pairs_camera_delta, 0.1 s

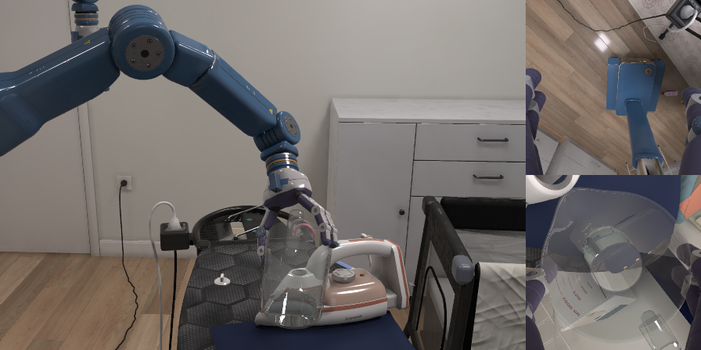R 57 129 1024, 13 89 -44, 83 -34 -43, 110, tips 0 -62 146, 12 66 147, -12 64 147. L -452 -245 1553, -1 96 30, 68 22 -70, 126, tips 0 75 145, 12 -74 147, -12 -74 147. Camera 1472, 1 -95 -30

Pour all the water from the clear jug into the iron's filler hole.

R: position x=+1 y=-2 z=+2 rotation rx=-2.4 ry=+0.1 rz=+0.1 grip=-15 thumb thumb_x=+0 thumb_y=+27 thumb_z=+2 index index_x=+0 index_y=-20 index_z=+4 middle middle_x=+0 middle_y=-26 middle_z=+3 | L: position x=+0 y=+0 z=+0 rotation rx=+0.0 ry=+0.0 rz=-0.1
